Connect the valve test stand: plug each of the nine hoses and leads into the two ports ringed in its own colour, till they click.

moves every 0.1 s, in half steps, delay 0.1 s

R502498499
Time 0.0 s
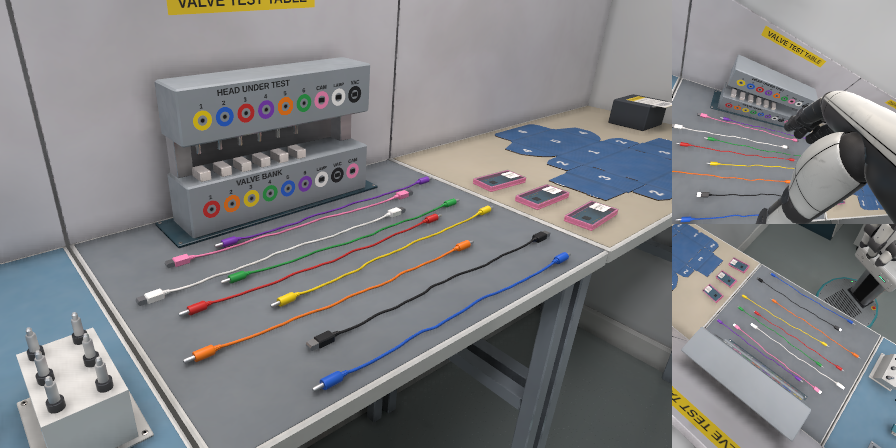C527 R505501389500600499477500597137t521485675i530648677m506649678r482650673l460647646e579463278

Ri499500500m500498500
Ri497500500m500473498r500485502l500497502
R503500500i494500500m501437479r501441491l502469509
Ri493500499m502424446r502417458l509424494
Rm503448440r503433425l510416454
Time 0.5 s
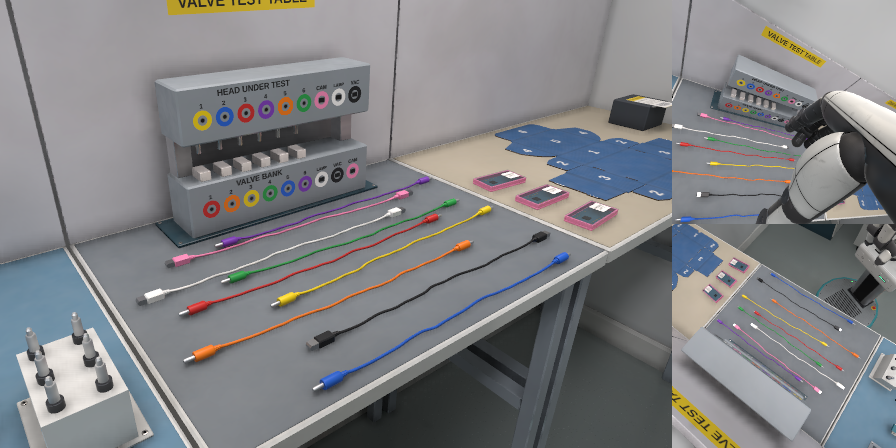C527 R505501388500600499477500597126t521485675i526648677m506614673r482623674l461636651e579463278

Rm502480459r502471437l506449436
Rm501496485l501487453
Rm500499491r501500493l500501482
Ri500501500r500500497l501501493
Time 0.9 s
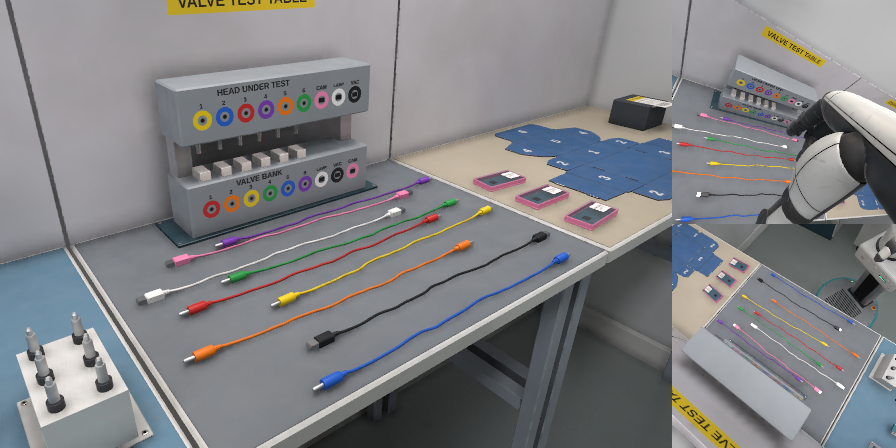C527 R505501389500600499477500597098t521484675i522643678m509562612r485557597l469554593e579463278

R497504513498508504500t500506501i500496500l501501495
R492510535498522510500t500511501i500490500
R484534562497536515500t500514501i500488500
R478564583498544520500t500513500i500489500
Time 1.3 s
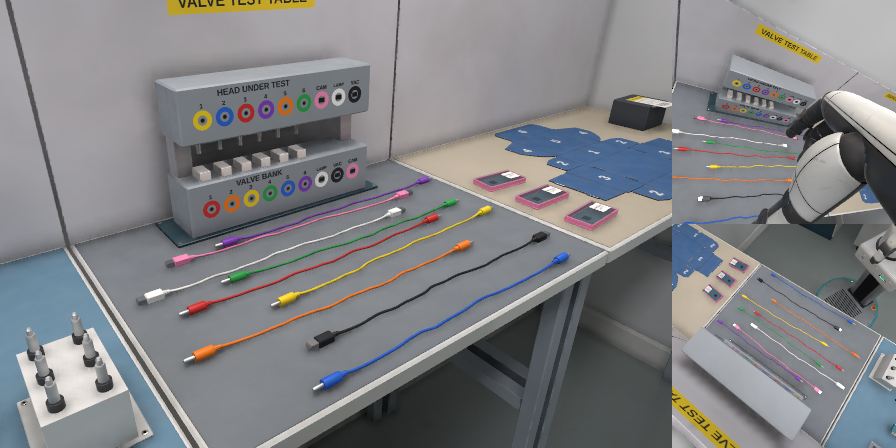C527 R504502392496600499484501599088t522491676i522637678m509562606r486557594l470555585e577463280

R476586590499550521500t500512500i500488500
R475594593502554524500t500512500i500489500
R475594593506554523500t500513500i500489500
R475594593511554522500t500512500i500488494
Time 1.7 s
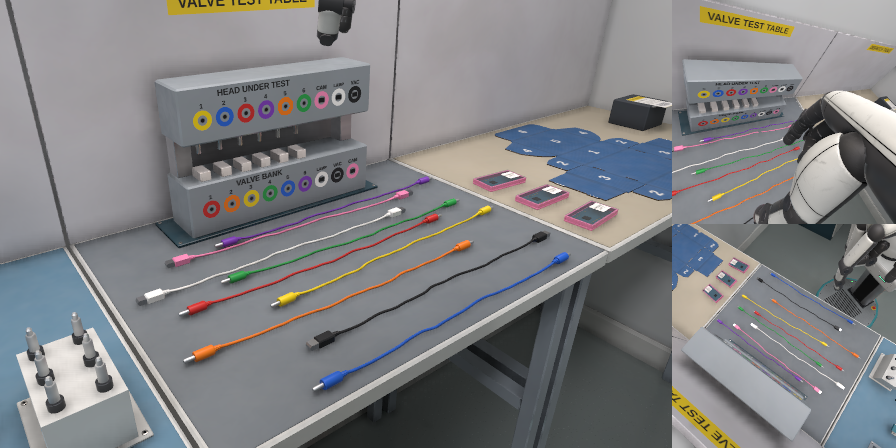C527 R497519411480598501521503598063t522507677i522621678m509562606r486557594l470555585e568462292

R474592591514556520500t500509498i500488488
R473590590515558519500t500509492i501489480
R471590591518558516500t501510484i502490485
R473586590521556513500t500506487i502490492
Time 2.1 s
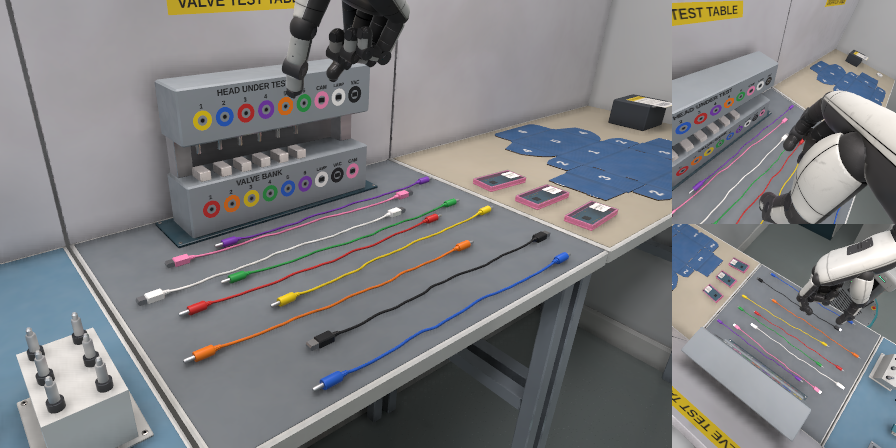C527 R491539433470594519559503580040t522522674i522604664m509562606r486557594l470555585e556466309

R477572576519548510500t500504490i501490498
R485552554515536509500t501507492i500494499
R493528529511520504500t502511494i501495500
R498510510506508501500t502510497i501496500
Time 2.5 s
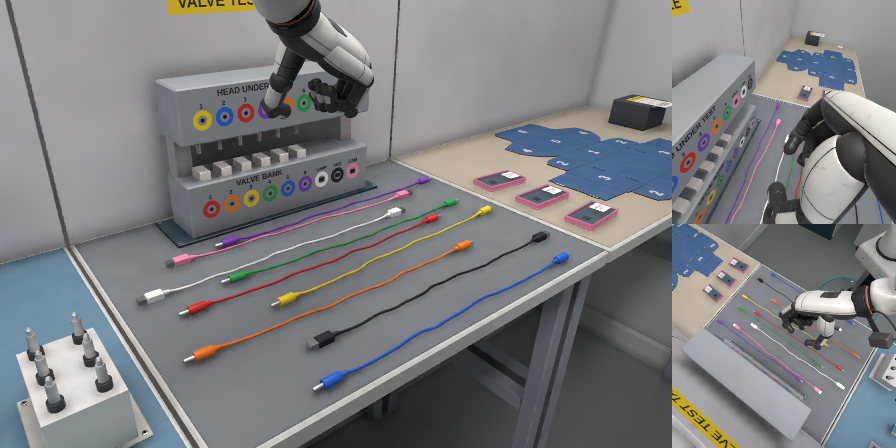C527 R486555451473588540584501555025t523531658i524593656m509561606r486557594l470555585e542476325

Rt501507499
Rt500502500i500498500
Rt500501500
Rt500502500
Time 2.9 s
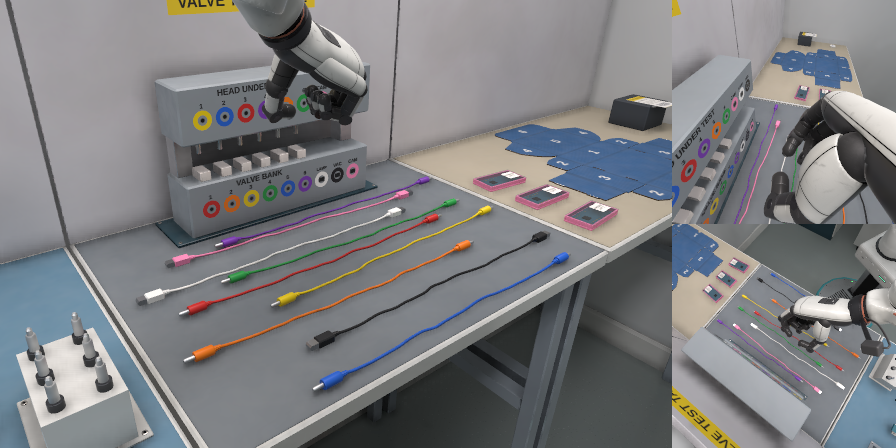C527 R485557452474587543585500552013t524541655i525589657m509561606r486557594l470555585e540477326

Rt500499500
R506496498t500502499i500496499m500500498r500501498l500501499
Rt500503500i500499500m500501500r500501500l501500500
Rt500504499i500497499m500500499r500500499l501500500
Rt500501500i500501500m500500501r500500501
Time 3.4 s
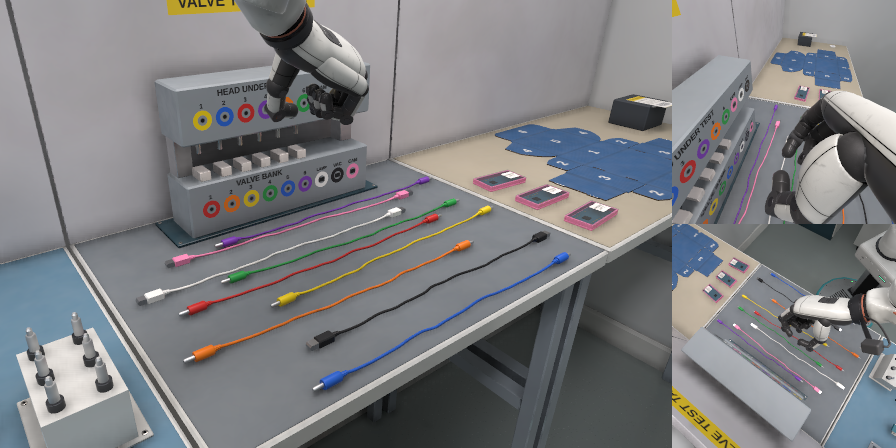C527 R486556452474587543585500552009t524544654i525587656m509562605r486557593l470555584e540477326

Rm500500501
R503496497 B500500502
B502500511
B506501528
B509502545
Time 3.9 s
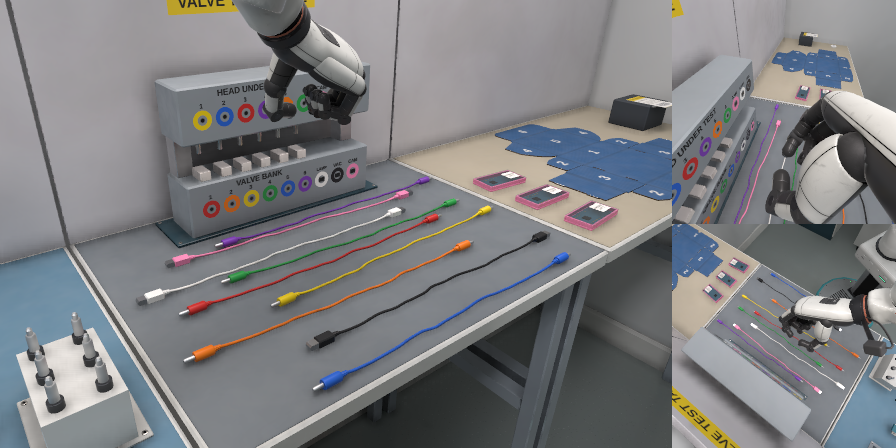C527 R484556451474587542585500553009t524545654i525588656m509562605r486557594l470555584e539477326

B512503556
B512503559
R502498499 B512503558
B510502549
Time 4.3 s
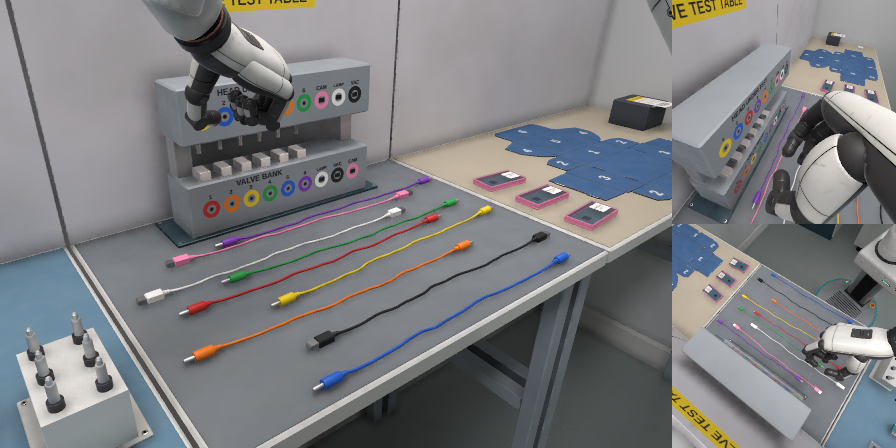C527 R454556439467587537575500566009t524545654i525588656m509562605r486557594l470555584e529477324

B507502535
B503501517
hold
hold
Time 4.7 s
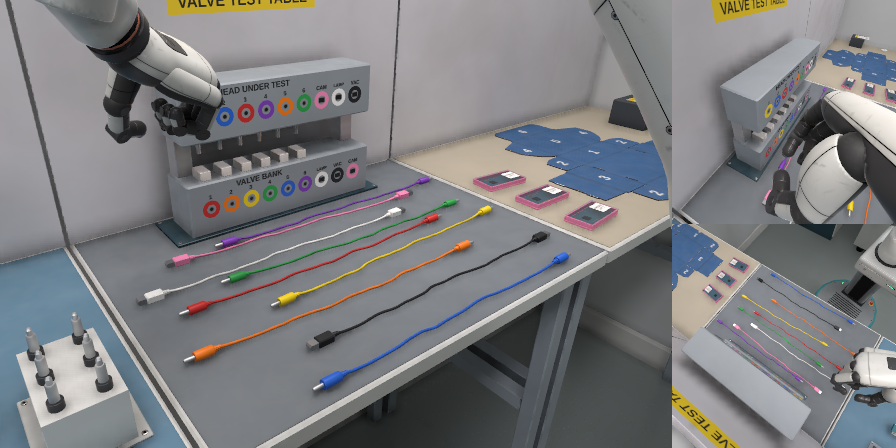C527 R435556428464587534568499573010t524545654i525588656m509562605r486557594l470555584e522477322

hold
hold
R503500500
R503506500e498510501
R503518497e500522500
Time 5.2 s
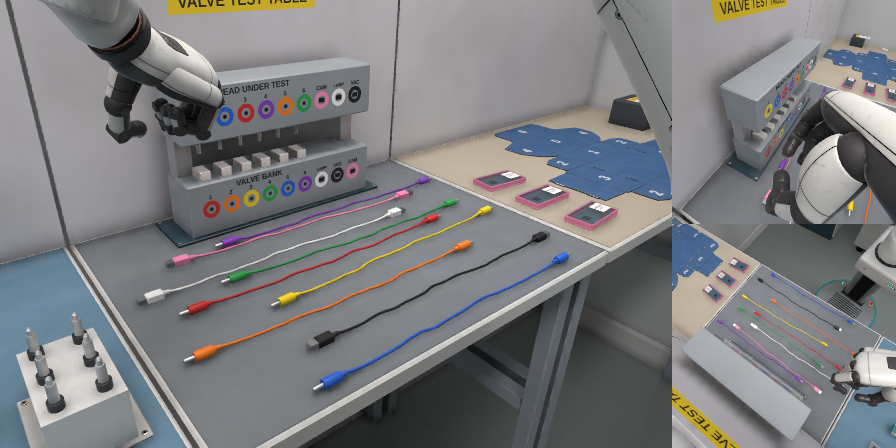C527 R435556428464587534568500574010t524545654i525588656m509562605r486557594l470555584e522477322

R503532497e500536500
R503542500e498542501
R503550500e497544503
R503546500e498542501
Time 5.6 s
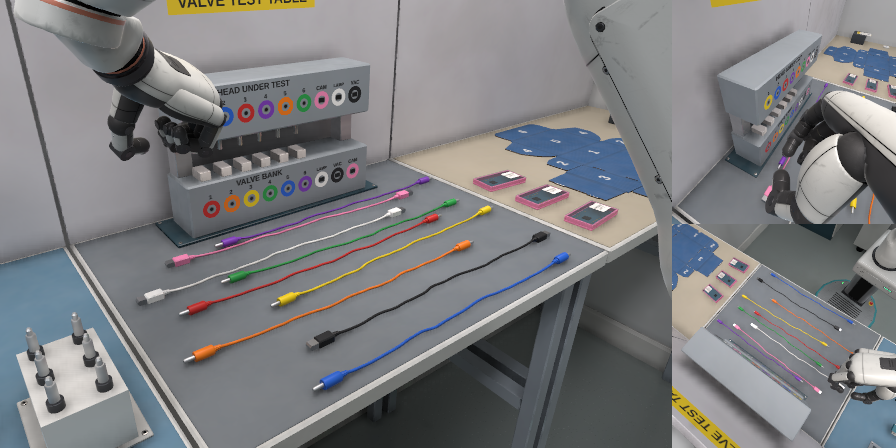C527 R435564428464587534568500573010t524545654i525588656m509562605r486557594l470555584e522484322

R503540497e500542500
R503540497e500542500
R502538499e500542500
R503536500e498542501
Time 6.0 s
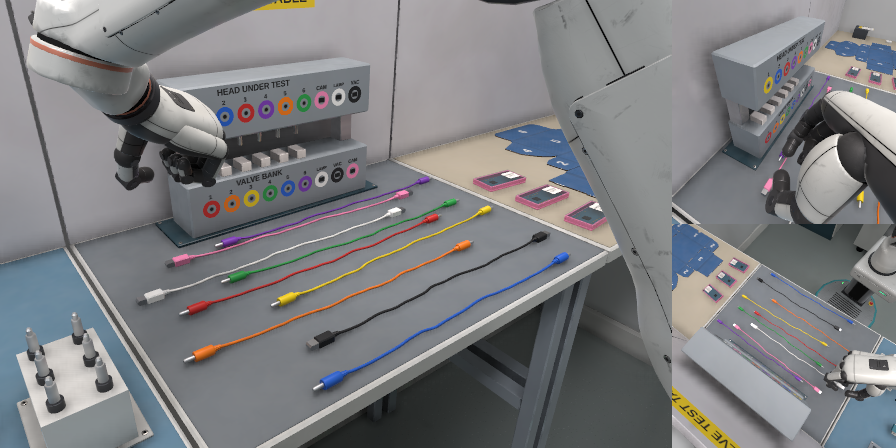C527 R436574428464587534568500573010t524545654i525588656m509562605r486557594l470555584e522493322

R503536500e500542500
R504540499e498542501
R504540499e498542501
R502538499e498542501
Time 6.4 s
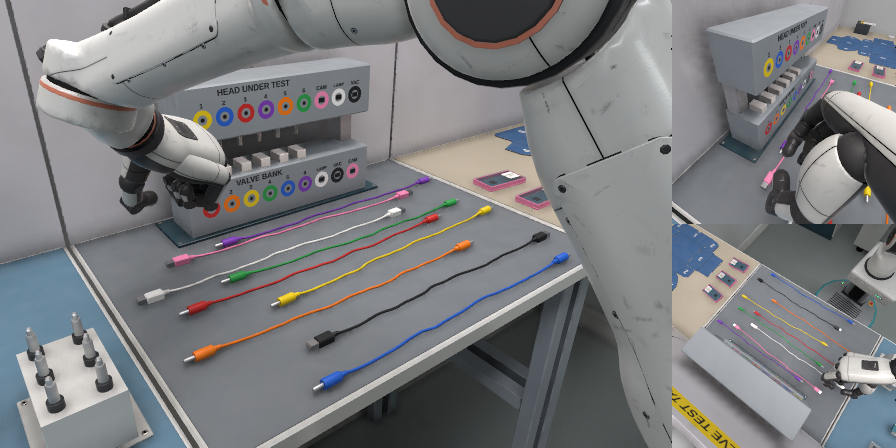C527 R436583428464587534568500573010t524545654i525588656m509562605r486557594l470555584e522503322

R502536499e498542501
R502538499e498542501
R503538500e500542500
R503532500e502540499
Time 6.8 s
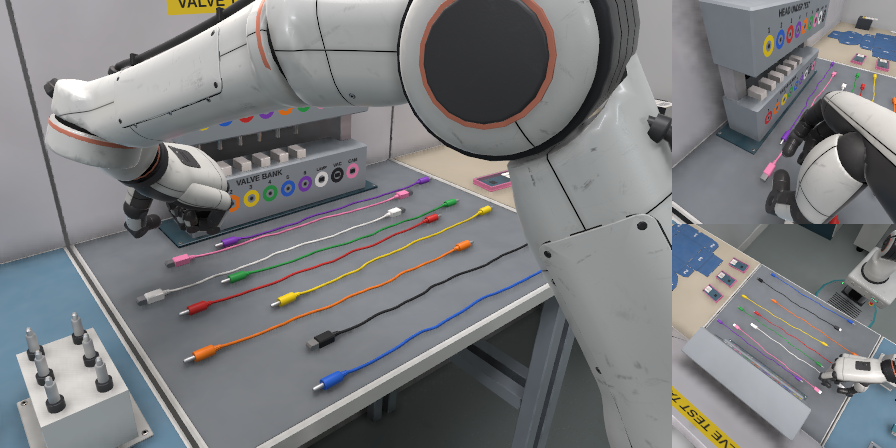C527 R435592428464587534568500573010t524545654i525588656m509562605r486557594l470555584e522512322

R504520499e502532499
Re502516499
hold
hold
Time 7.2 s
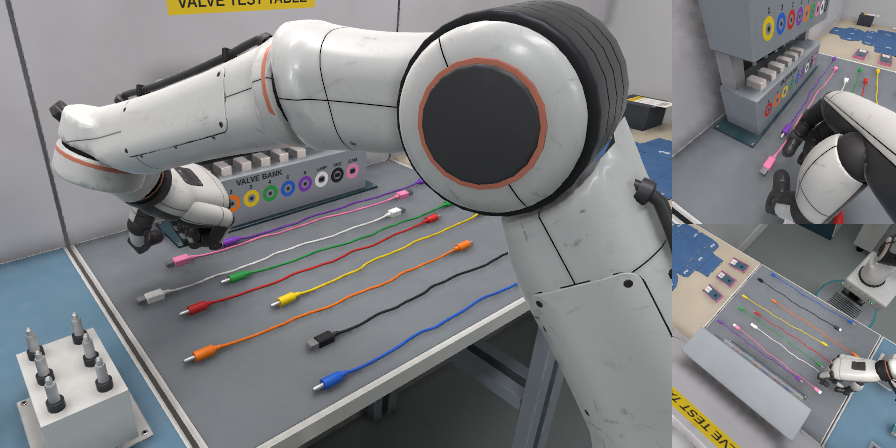C527 R436597428464587534568500574010t524545654i525588656m509562605r486557594l470555584e523518322

hold
hold
R513508510500514500500t500502500i500498500
R525518521500526500500t500505500i500495500
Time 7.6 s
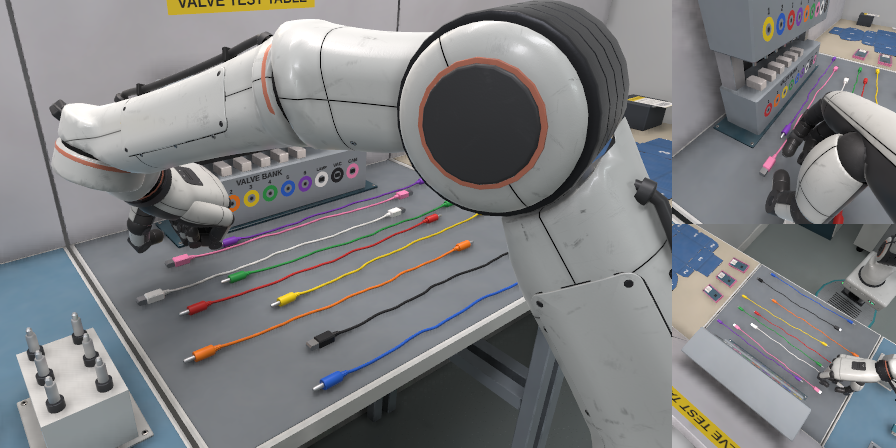C527 R436597428464587534569500573009t524545654i525588656m509562605r486557594l470555584e523518322

R526532528500528500500
R522536526501524502500i500495500
R512526518501516502500t500502501i500496500
R504508507t500502501
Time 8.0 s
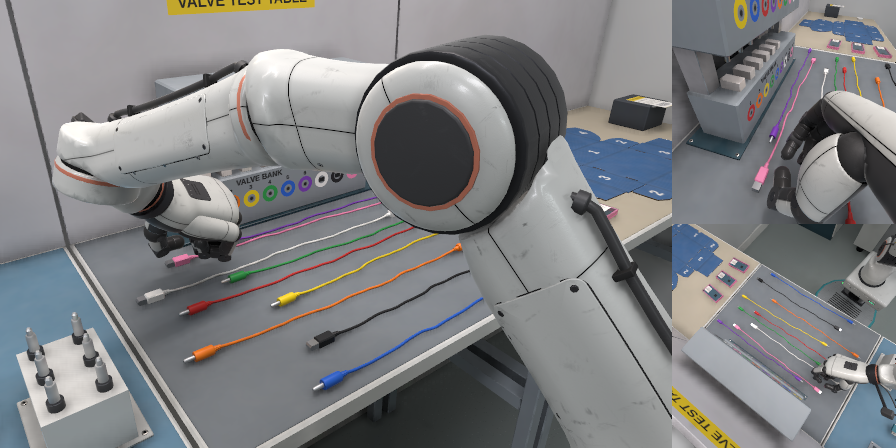C527 R441604434471587541581500558002t524549654i525583657m509562605r486557594l470555584e517523326

Rt500503500
Rt500501499i500497499r500500499
Rt500501500i500499500r501500500
Rt500502499i501497499m499500500r500500499
Rt501505498i502494497m499500496r500501496l500501497
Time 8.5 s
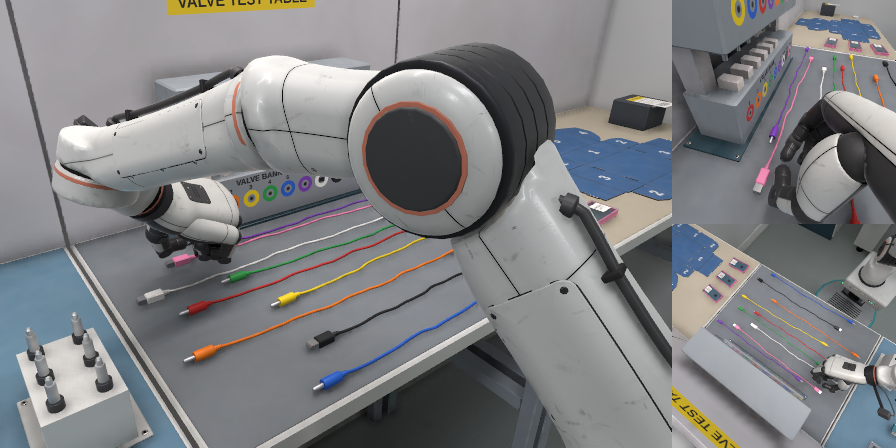C527 R441605435471586541582500557000t524552655i526581657m509562605r486557593l470555584e516525327

Rt500501500i501500500m499500500r500500501l500500501
R495502507t500499501r500500502l500500501
R482510525
R471518540
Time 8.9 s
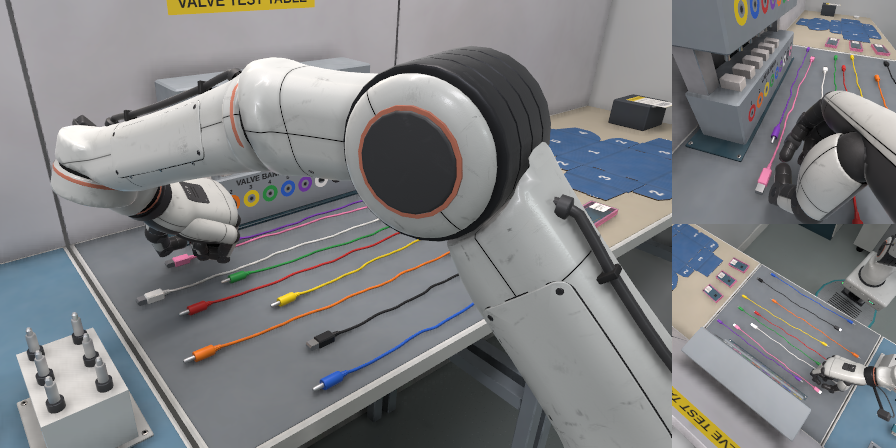C527 R440605436471586541582500557000t525554654i527580656m508561605r486557594l470556584e515525328

R465524549i499500500m501500501
R472530539
R487536519
R506530492
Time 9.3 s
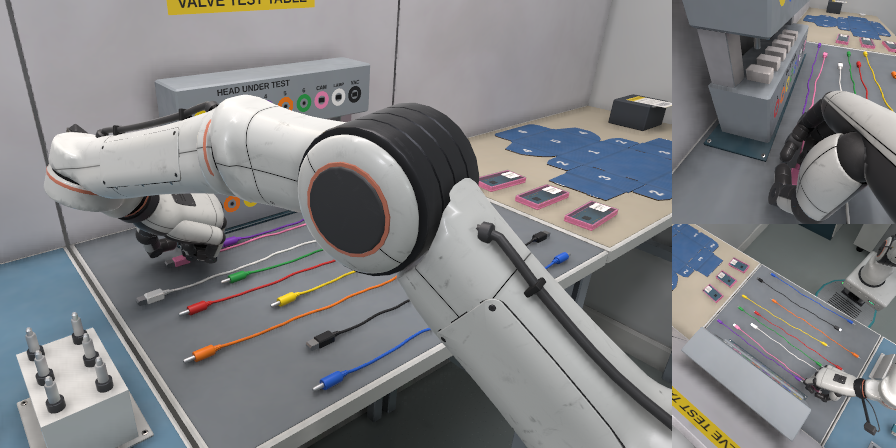C527 R433612445472587541582500557000t525553655i526580657m509561606r486557594l470556584e508536335

R524514470
R531504456
R533500455
R524500467
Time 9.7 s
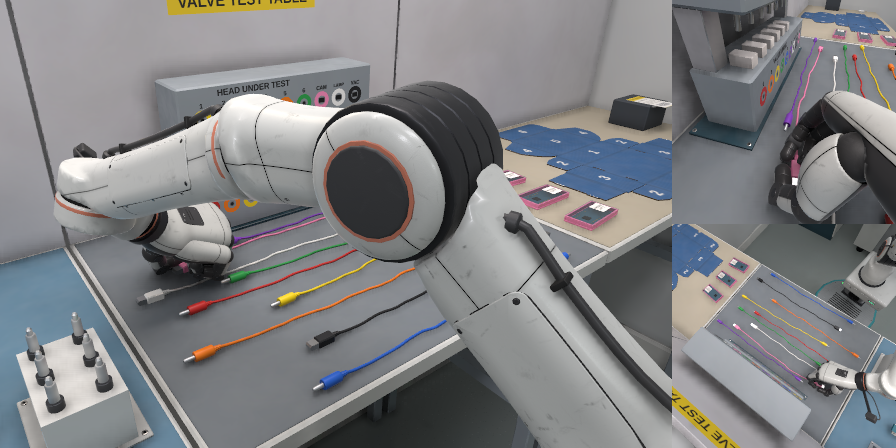C527 R437615438471586542582500557000t525553655i526580657m509561606r486557594l470556584e511531332

R511498485
hold
hold
hold
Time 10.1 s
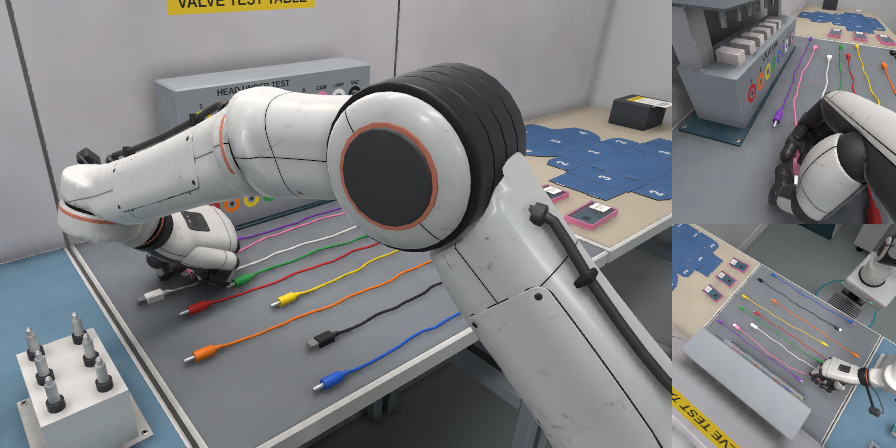C527 R439616435471586541582500557000t525553655i526580657m509561606r486557594l470556584e513528329

hold
hold
hold
R501490502t500497500i499503500
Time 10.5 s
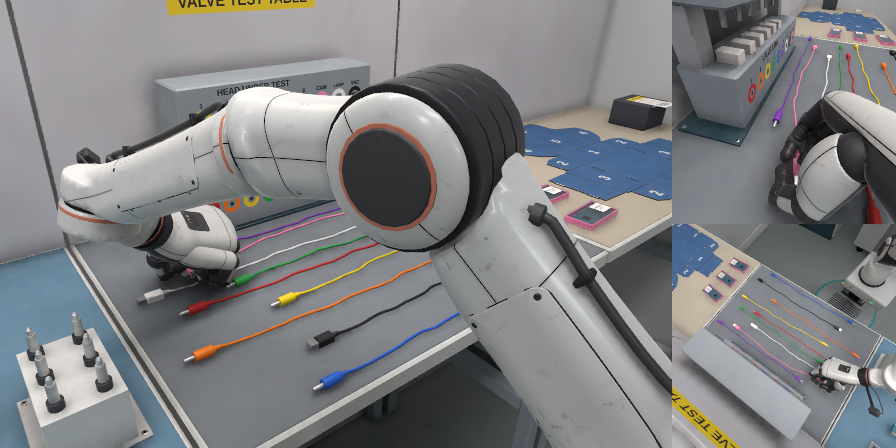C527 R439616435471586541582500557000t525553655i526580657m509561606r486557594l470556584e513528329

R500480503t500492500i499508500
R500466503
R503454503497498500500
R510444512490482500500
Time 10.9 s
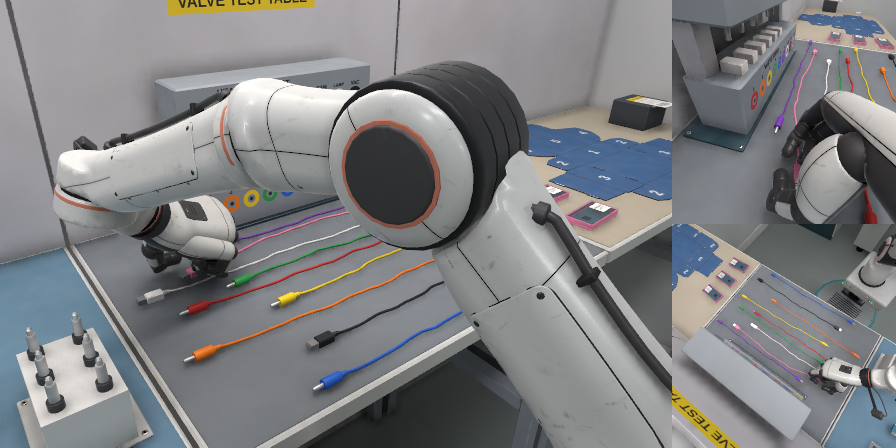C527 R439611436471587541582500557008t524546655i525588657m509561606r486557594l470556584e513528329

R515442524483464501500
R523448531479454499500
R524460532475450498500
R524470529479446497500
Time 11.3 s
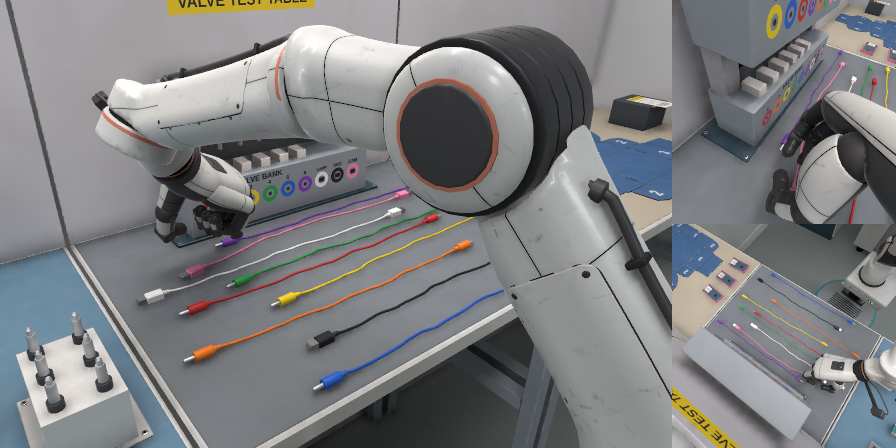C527 R441600440464591520564509577009t524545655i525588657m509561606r486557594l470556584e522522330

R526478525485442497500
R525486518490442498500
R525492511497440500500
R522498505503442503500
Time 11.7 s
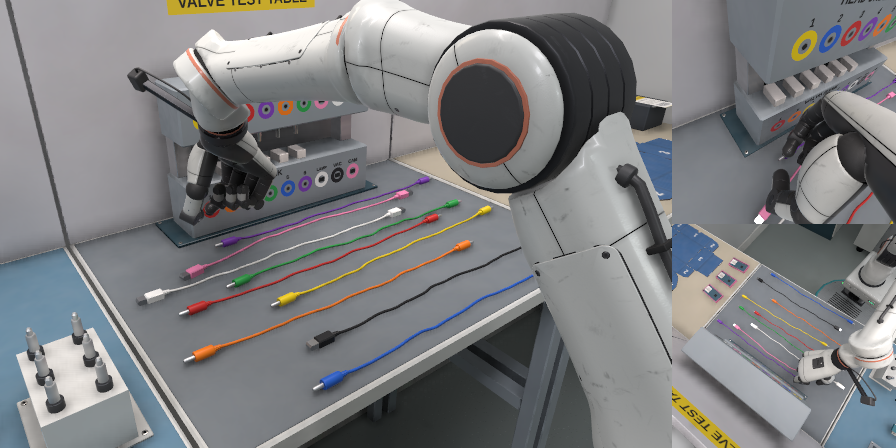C527 R446596443465593493526517595009t524545655i525588657m509561606r486557594l470556584e529521334

R521504501506446508500
R520508496507450512500
R518510493509454514500
R515514490507458515500
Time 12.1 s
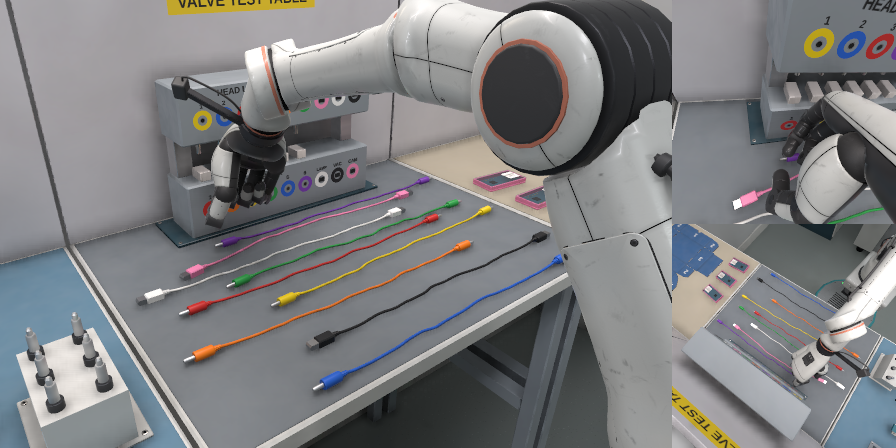C527 R450598442465592483485512598009t524545655i525588657m509561606r486557594l470556584e536518335

R513518487506462516500
R511522485505462519500
R506526485504464517500
R502534483503468516500
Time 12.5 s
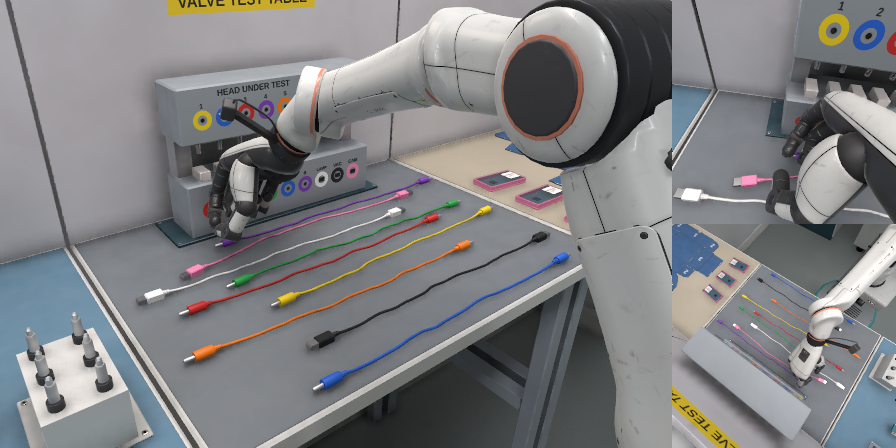C527 R451602439461589476455504589009t524545655i525588657m509561606r486557594l470556584e540518337

R499530486500478510500
R498514491499490506500
R500502497
hold
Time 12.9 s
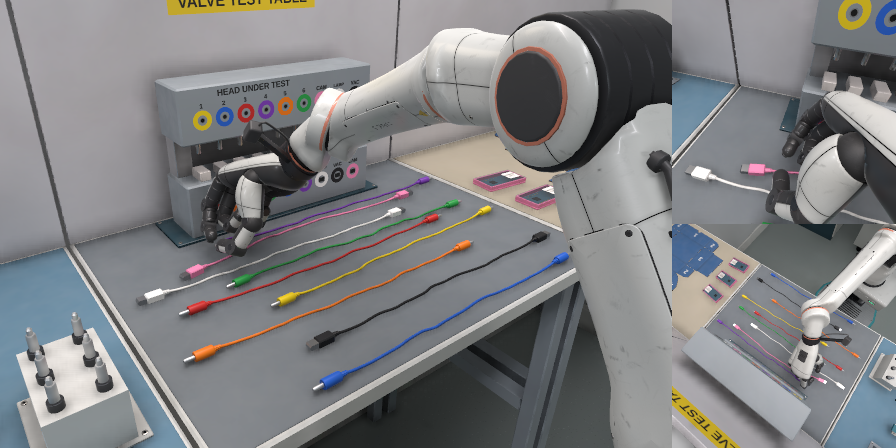C527 R450606437459587472443500582009t524545655i525588657m509561606r486557594l470556584e541520341

hold
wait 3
R500498497
hold
R500498497
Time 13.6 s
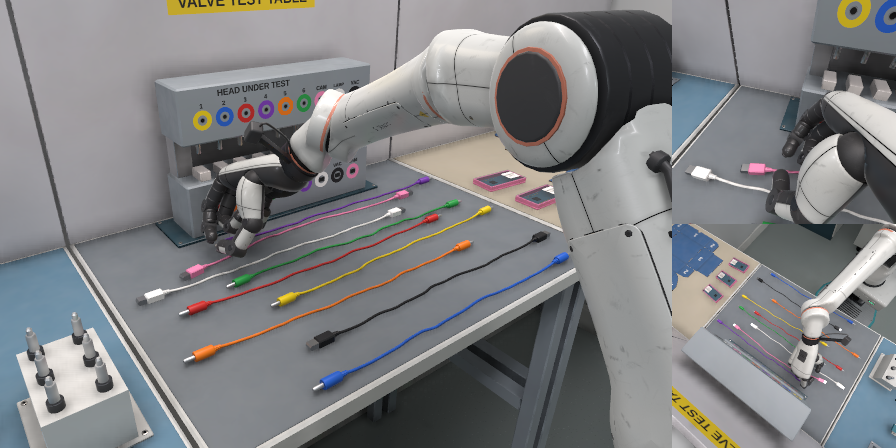C527 R450606437459587471443500582009t524545655i525588657m509561606r486557594l470556584e541521341

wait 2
R499500498
R490506490500496500500
R478514482500490500500
R468522477500486500500
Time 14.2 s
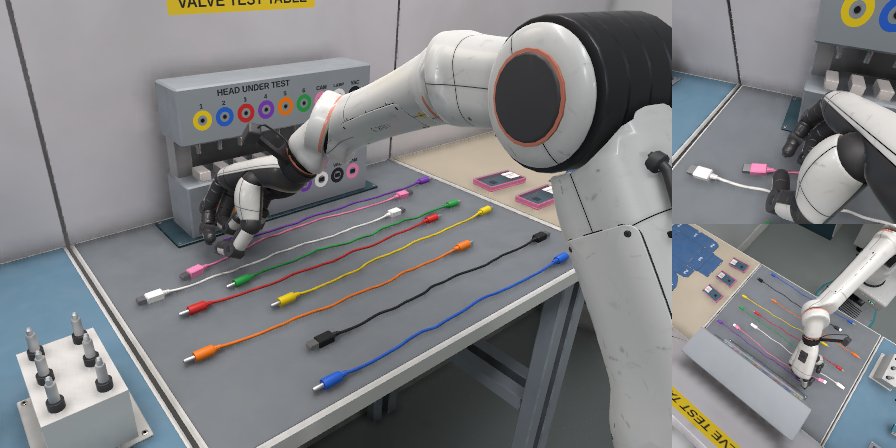C527 R449607436459587471442500581009t524545655i525588657m509561606r486557594l470556584e540521342

R468528477500486500500
R479532484
R492528494501498502500
R500522497
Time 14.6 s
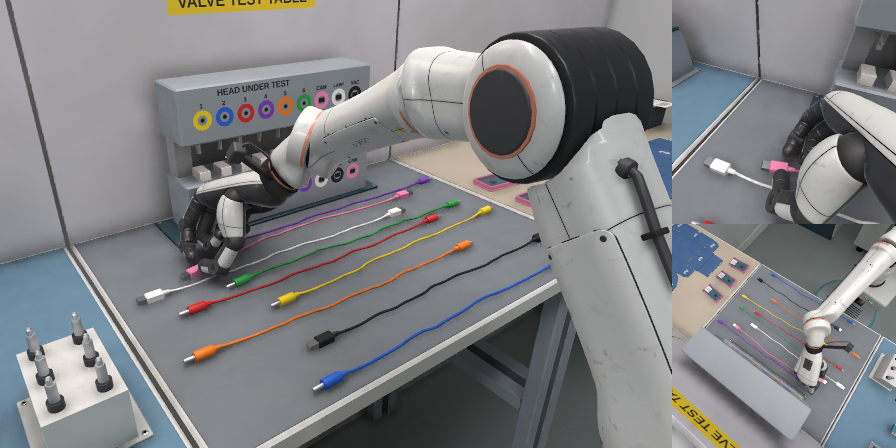C527 R443613432463587467435500576009t524545655i525588657m509561606r486557594l470556584e537524344

R503512497
R503510497
R502510499
Rt499500501i499500500
hold
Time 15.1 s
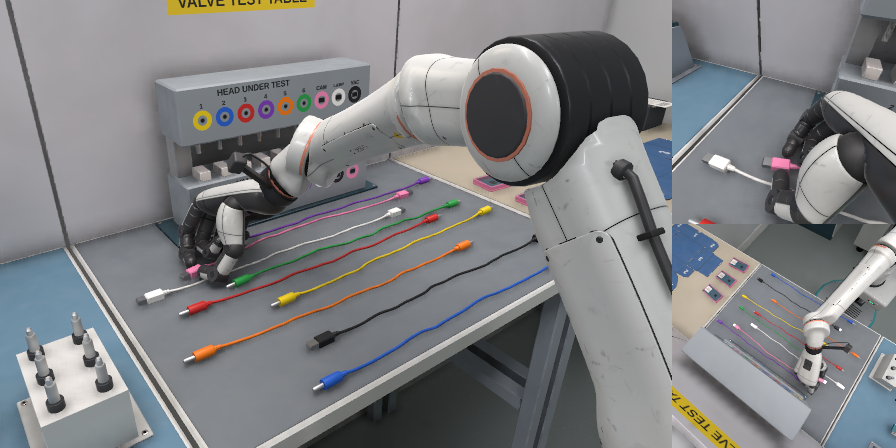C527 R443615432462587468435500576009t525545654i525588656m509561606r486557594l470556584e537524345

Rt499505501i500498501
R503508497i500496501
R500506497
R500508497i500495500
Rt499504500i501495500
